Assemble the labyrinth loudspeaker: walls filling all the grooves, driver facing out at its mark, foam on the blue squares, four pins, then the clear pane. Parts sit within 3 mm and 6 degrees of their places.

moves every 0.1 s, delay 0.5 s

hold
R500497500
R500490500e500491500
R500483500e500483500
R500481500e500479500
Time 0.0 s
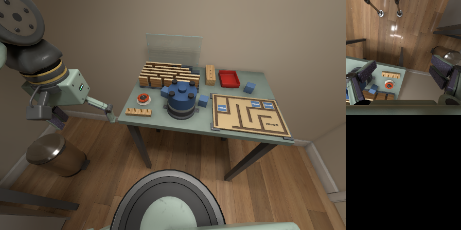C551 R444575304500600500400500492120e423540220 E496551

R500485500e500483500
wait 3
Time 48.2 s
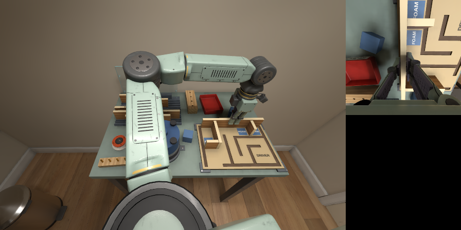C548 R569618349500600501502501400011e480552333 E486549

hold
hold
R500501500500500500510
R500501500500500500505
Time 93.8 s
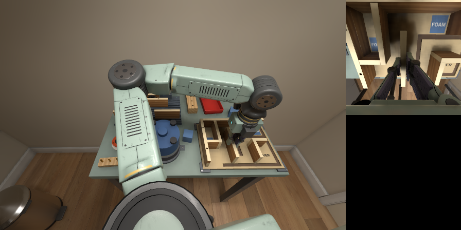C548 R560618321499600500600501502011e471557332 E486549

hold
R500501500500500500510
R500501500500500500505
hold
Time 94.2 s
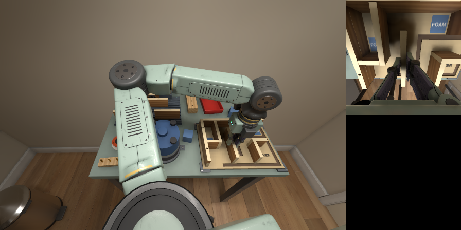C548 R560619321500600500600500502011e471557332 E486549

hold
R500496500
R500490500
R499480501500501500504
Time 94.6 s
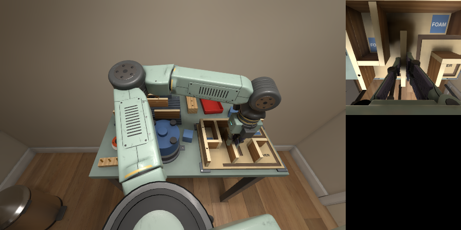C548 R560619321500600500600500502016e470558332 E486549

R497470502500503501500
R489465507500508501500
R477466514501513501500
R464472522501517501500e467502488
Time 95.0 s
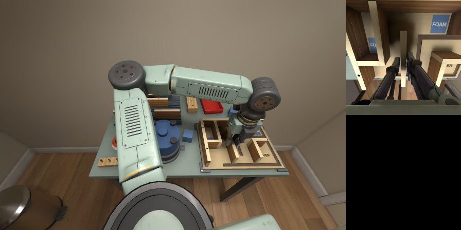C548 R560618321500600500600500502016e470557332 E486549

R455478528501519501500e461505484
R452484530501520501500e458496477
R450487531501520502500e459495475
R451489530502520502500e463494473
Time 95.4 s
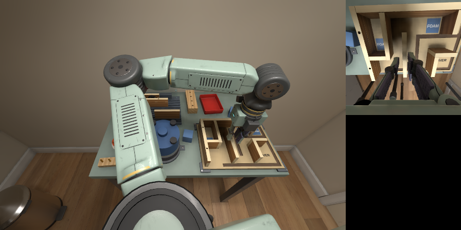C548 R555605324499600501600501492020e466552329 E486549

R451492531501520502500e466495473
R450493532501520502500e469498474
R449494532501520502500e471495472
R450496531502520502500e474499474
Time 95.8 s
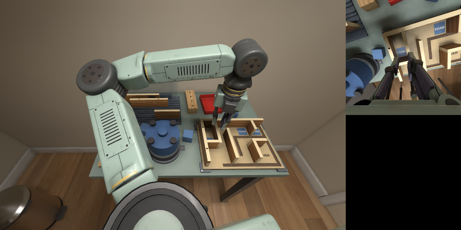C548 R536597335499600503594502465020e449552320 E486549

R450497531502520502500e478504478
R451499531502520501500e482499478
R450501532502520501500e484498479
R450502532502521502500e486505484
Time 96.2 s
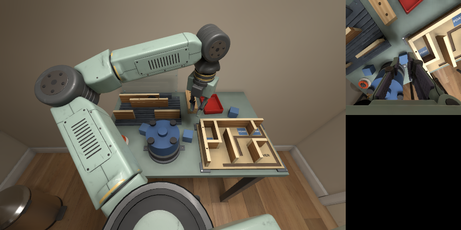C548 R518594346498600504582504443020e436551309 E486549

R451504531502520502500
R450506531501520502500
R450507531501520502500
R452510531502521502500
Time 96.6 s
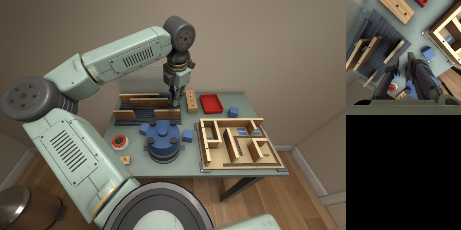C548 R497593359498600507563507423020e428551299 E486549

R452515531502521501500
R457520528502519501500
R467525521502517502500
R481526517502513502500
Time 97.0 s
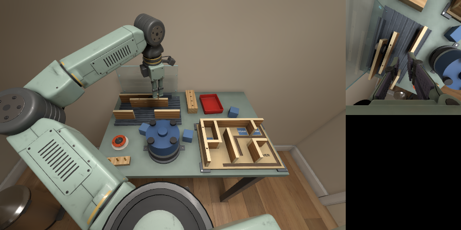C548 R474595372498600509536509407020e424556296 E486549

R491523517501507501500
R499517516501503500500
R501511513
R501506509
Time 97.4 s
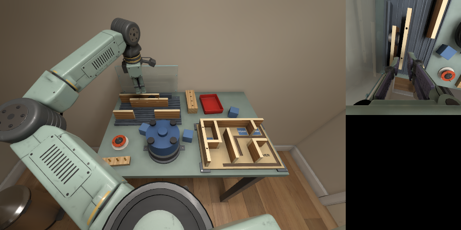C548 R457602383500599511510511401020e422562295 E486549

hold
hold
hold
hold
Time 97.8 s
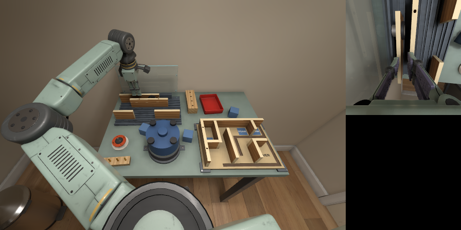C548 R454610389500599512503512401020e424566298 E486549

hold
hold
hold
R501502500
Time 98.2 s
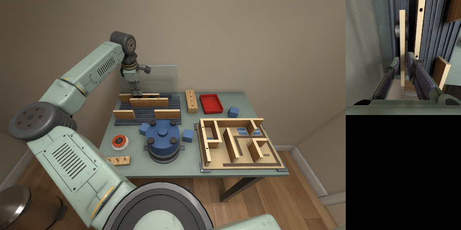C548 R454610390500599513503513401020e424567299 E486549

R501504500
R501508500
R500510501
R500515502
R500517502
R500515502
R499510501
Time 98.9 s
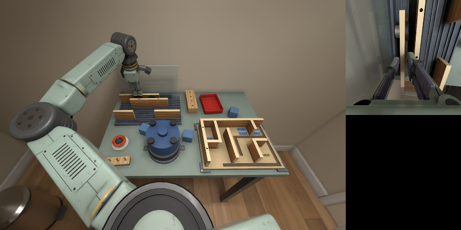C548 R455612390500599513503513401020e424567299 E486549

hold
R500501500
hold
R500500500499500500489
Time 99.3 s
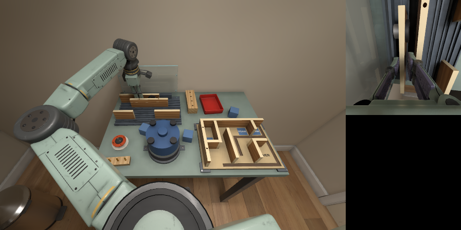C548 R455618391500599513503513401020e424570299 E486549

R500500500
hold
hold
hold
hold
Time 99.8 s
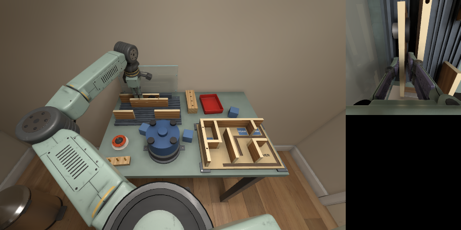C548 R454619391500599512503512401020e424571299 E486549

hold
hold
R500495501
R500490500501500501494
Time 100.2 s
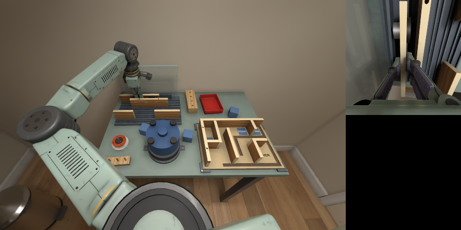C548 R454620391500599511503511401012e424571300 E486549

R500482499501500501494
R501476498501500500494
R500471495
R500468490500500500507
R500469482
R501471476
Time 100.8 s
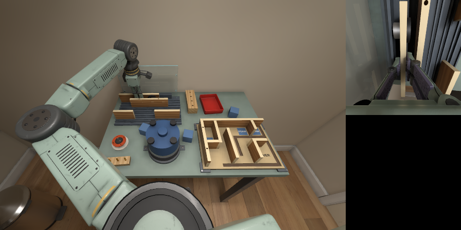C548 R454616391499599512503512401012e424569300 E486549

R507470478
R515468483
R528470481499500499500e504474496
R538476475498500499500e505473495
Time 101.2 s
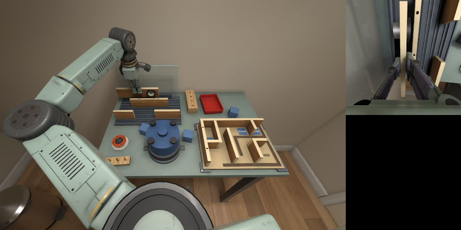C548 R455603385499599512503512401012e423563297 E486549

R545481469498500500500
R549486467
R549490467
R549491466498500499500
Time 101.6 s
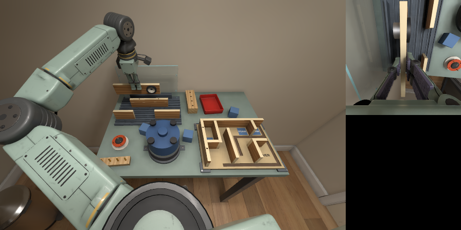C548 R461592379500599512503512401012e423555293 E486549

R550492466
R550494466498500499500
R551495466e513494515
R550496466498501499500e515496519
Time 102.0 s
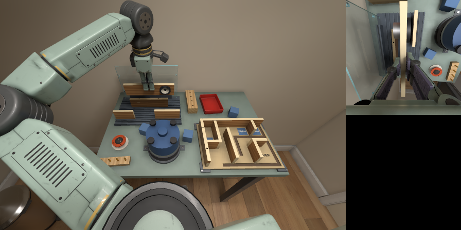C548 R482585364499599511503511401012e425548292 E486549

R550497466
R549498466498500499500
R550498466
R550499467e529490522
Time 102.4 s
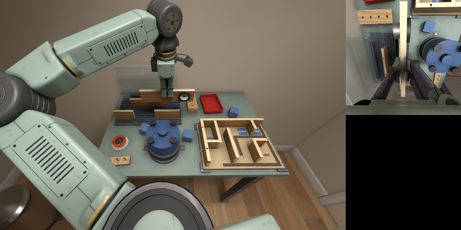C548 R500583353499600509504509400012e429543296 E486549

R550500467498500500500e533501531
R550502466e537505534
R550503466498501499500e540501530
R550505466e544504530
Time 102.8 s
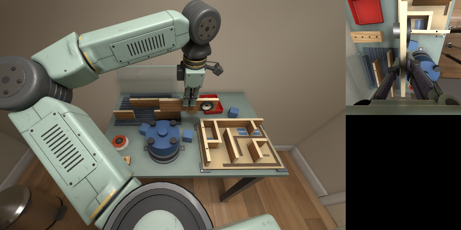C548 R520583339500600507503507400012e437538303 E486549

R549507467499500499500e547503527
R548510468e550506526
R548513468498500499500e553509524
R547517468e553506518
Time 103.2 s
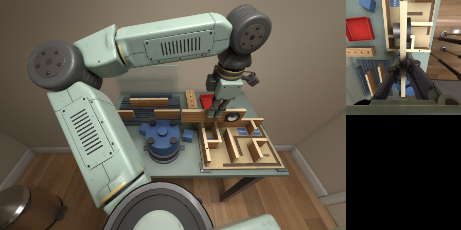C548 R543584324500600505503505400012e452538315 E486549

R543524472e551512516
R537529476499500499500e546520515
R526535483e533524513
R514537492
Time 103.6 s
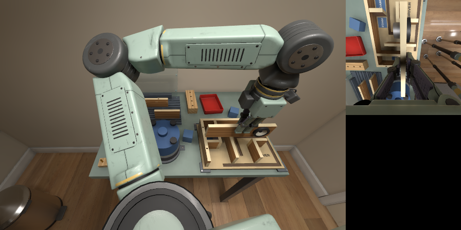C548 R561587312500600504503504400012e473540327 E486549

R505537497
R501534500
R500525501
R499515501
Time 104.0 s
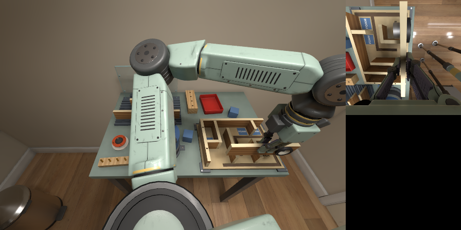C548 R577601302501600502503502400012e491546333 E486549

R500506500
hold
hold
hold
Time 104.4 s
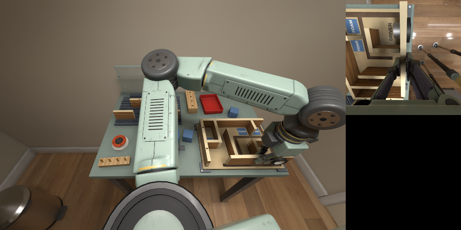C548 R578613302501600502503502400012e493552335 E486549

hold
hold
R500500500
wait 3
R500504501500500500490
R500509502
R500509502
R500504502
R500501501
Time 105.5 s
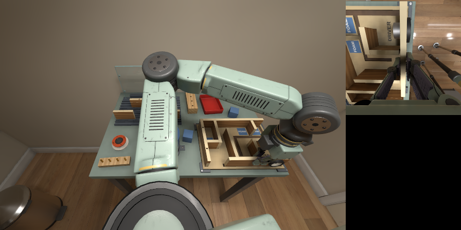C548 R578615302501600502503502400012e493553335 E486549

R500500501
R500500501
R500500502
R500500502
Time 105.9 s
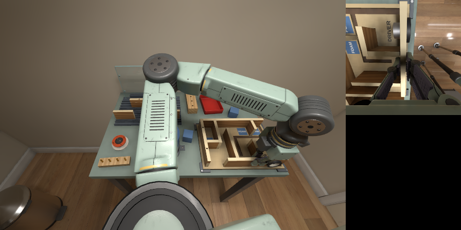C548 R578618303501600502503502400012e493554335 E486549

R500500502
R500501502
R500502501
R500503500
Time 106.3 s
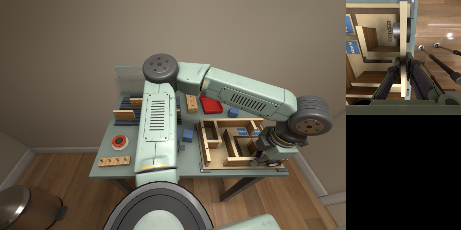C548 R578618303501600502503502400012e493555335 E486549

R500504500
hold
hold
hold
R500501501500500500510
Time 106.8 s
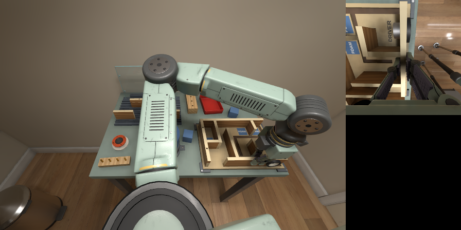C548 R578618303501600501503501400012e493555336 E486549

R500501501500500500505
hold
hold
R500496499
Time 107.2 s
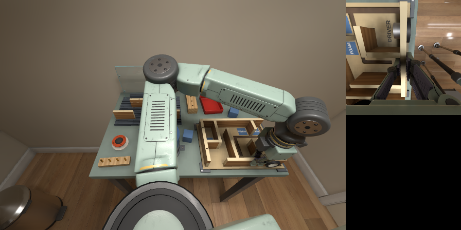C548 R578619303501600502502502400012e493555336 E486549

R500490499
R499480500
R498470502
R491466507
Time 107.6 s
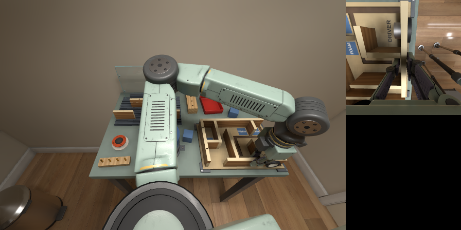C548 R578620303501600501502501400017e493555336 E486549

R479466515
R467473523e461498494
R459479528e453503492
R454485532e449509490
